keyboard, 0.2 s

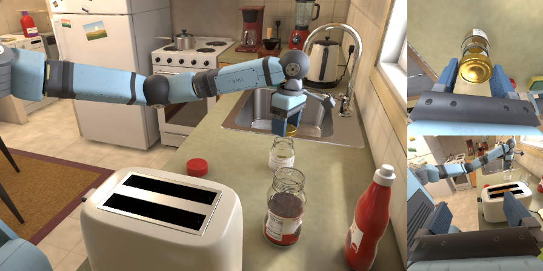R -288 138 162, 34 7 94, 94 3 -34, 94. L 222 368 719, 0 100 0, -72 0 -70, 58. Camera 508, -1 48 88, 100 2 0

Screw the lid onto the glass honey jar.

L> f1 w1 x10
